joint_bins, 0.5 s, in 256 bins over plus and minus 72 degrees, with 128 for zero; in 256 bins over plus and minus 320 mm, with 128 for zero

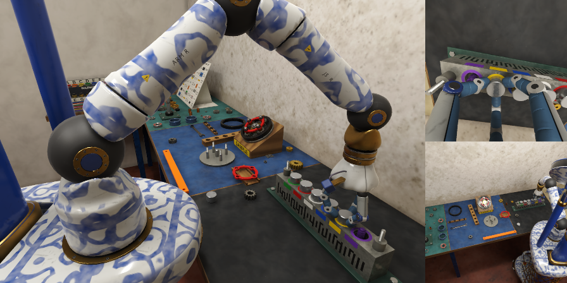R joints -28 47 -25 91 25 48 -97, 564 90 98, 0 -1 -100, 0 100 -1, 25, tips 0 -21 144, 18 10 144, -17 10 144. Torso joints 578. Base. Camera 262 -371 509, 0 91 -41, 100 -2 -4

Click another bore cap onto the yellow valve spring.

128 127 128 128 127 129 128 20 128 120 134 138 134 139 119 133 138 128 128 128 128
